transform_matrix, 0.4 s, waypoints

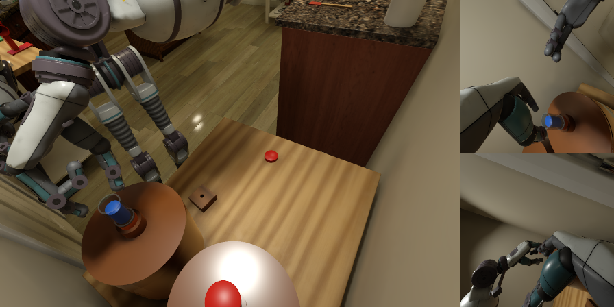R 411 -247 374, 56 80 21, 83 -54 -15, 119, tips 21 -14 152, 30 130 154, 6 130 155. L 616 -224 329, 42 1 -91, -1 100 0, 23, tips 22 -27 153, 22 -88 155, 9 -54 90. Base. Camera 916 -162 628, -52 36 -77, 67 74 -11
right matrix: 0.002 0.831 0.556 0.411 -0.258 -0.537 0.803 -0.247 0.966 -0.145 0.214 0.374; gripper: 0.119; thumb: 0.021 -0.014 0.152; index: 0.030 0.130 0.154; middle: 0.006 0.130 0.155
left matrix: -0.907 -0.015 0.421 0.616 -0.013 1.000 0.006 -0.224 -0.421 0.000 -0.907 0.329; gripper: 0.023; thumb: 0.022 -0.027 0.153; index: 0.022 -0.088 0.155; middle: 0.009 -0.054 0.090
base: 0.000 0.000 0.000

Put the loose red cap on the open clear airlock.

right matrix: 0.002 0.831 0.556 0.411 -0.258 -0.537 0.803 -0.247 0.966 -0.145 0.213 0.373
left matrix: -0.907 -0.015 0.421 0.616 -0.013 1.000 0.007 -0.224 -0.421 0.001 -0.907 0.344; middle: 0.008 -0.055 0.092
